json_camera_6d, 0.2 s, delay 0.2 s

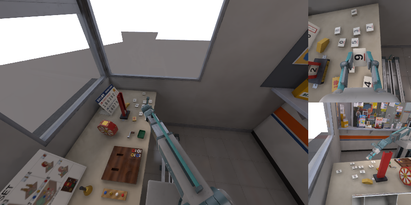R -84 46 1038, -11 -5 99, 99 12 12, 35. Camera 1597, 0 -73 -68
{"arm": {"position": [-0.084, 0.046, 1.038], "rotation": [0.128, -0.991, -0.037, 0.985, 0.122, 0.120], "gripper": 0.035}}

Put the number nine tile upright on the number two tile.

{"arm": {"position": [-0.120, -0.007, 0.980], "rotation": [0.498, -0.844, -0.199, 0.841, 0.414, 0.348], "gripper": 0.022}}
